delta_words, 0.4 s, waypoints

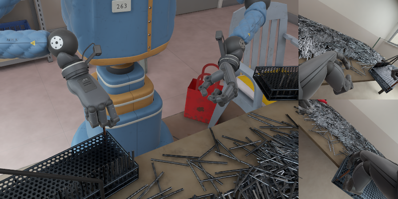R -107 497 530, 7 99 -8, 64 -11 -76, 9, tips 17 28 107, 25 64 109, 6 43 74, -13 40 66. L 177 489 636, -78 46 -42, -48 0 88, 5, tips 17 -31 108, 25 -62 109, 6 -44 75, -13 -40 67. Camera 586, 2 62 79, 100 -3 0

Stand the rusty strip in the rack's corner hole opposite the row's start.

R left 35 up 55 near 9 open 1t500500500i500500500m500500499r500500501 L open 1t500501500i500500500m500500500r500500500
